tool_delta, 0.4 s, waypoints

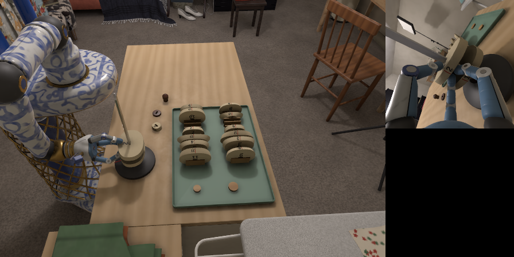R -252 699 536, 99 1 10, -1 100 0, 20, tips 0 -23 144, 11 11 141, -11 11 141. Base. Camera 803, 0 75 66, 100 0 0

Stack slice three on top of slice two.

R500500488501500500498t500501500i500500500m500500500 B500500500
